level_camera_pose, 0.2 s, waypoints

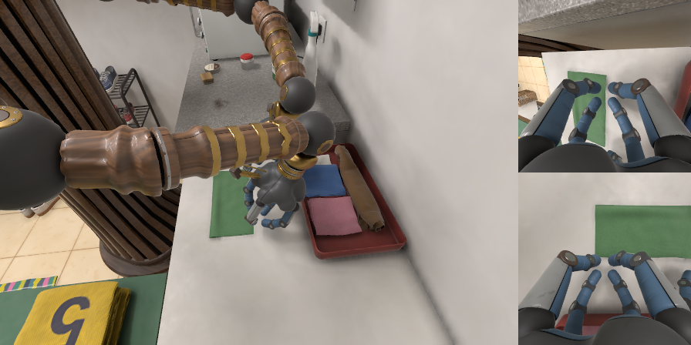R -26 543 346, -40 92 -4, 58 28 76, 26, tips 0 -23 179, 23 0 179, 0 23 179, -23 0 179. L -41 541 536, -41 90 14, 63 17 76, 25, tips 0 23 179, 23 0 179, 0 -22 179, -22 0 179. Base. Camera 1419, -4 74 68, 100 5 0
R493636336460592496558528576026t500500500i500500500m500500500r500500500 L490635384459590514563517576025t500500500i500500500m500500500r500500500 B500500500

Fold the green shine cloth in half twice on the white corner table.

R494633336466594496560525576025r500499499 L490632384465593514564513576025i500500501
